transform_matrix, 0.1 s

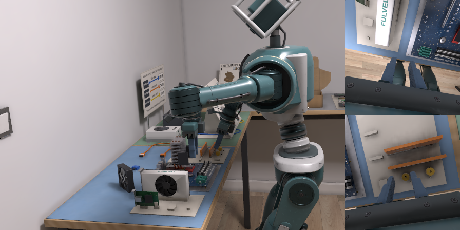R 306 -269 55, 38 0 -93, -1 -100 0, 36. L 318 160 159, 0 -1 -100, -1 -100 1, 28. Base. Camera -23 1584 638, 27 -94 -22, -96 -26 -8
right matrix: 0.927 -0.009 0.376 0.306 -0.009 -1.000 -0.002 -0.269 0.376 -0.002 -0.927 0.055; gripper: 0.036
left matrix: 1.000 -0.013 -0.001 0.318 -0.013 -1.000 -0.005 0.160 -0.001 0.005 -1.000 0.159; gripper: 0.028
base: 0.000 0.000 0.000

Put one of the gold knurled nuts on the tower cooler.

right matrix: 0.923 -0.003 0.384 0.304 -0.002 -1.000 -0.004 -0.275 0.384 0.003 -0.923 0.052
left matrix: 1.000 -0.013 -0.001 0.318 -0.013 -1.000 -0.005 0.160 -0.001 0.005 -1.000 0.158
